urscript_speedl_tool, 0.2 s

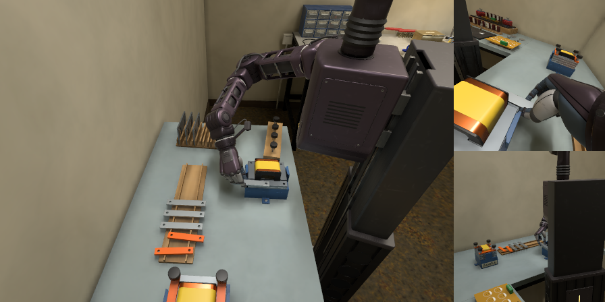R 58 590 535, 43 90 -6, -8 -3 -100, 7, tips 14 27 105, 13 55 105, 6 37 53, -9 36 47, -18 35 43. Base. Camera 662, 0 66 75, 100 -1 0

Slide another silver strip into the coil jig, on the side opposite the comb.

speedl(in_tool([-0.002, 0.000, 0.001, 0.00, 0.00, 0.00]), a=5)
rq_move(222)
set_thumb([-0.001, -0.038, 0.006])
set_index([-0.002, 0.037, 0.005])
set_middle([0.000, 0.000, 0.000])
set_ring([0.000, 0.000, 0.000])
set_little([0.000, 0.000, 0.000])
set_base([0.000, 0.000, 0.00])
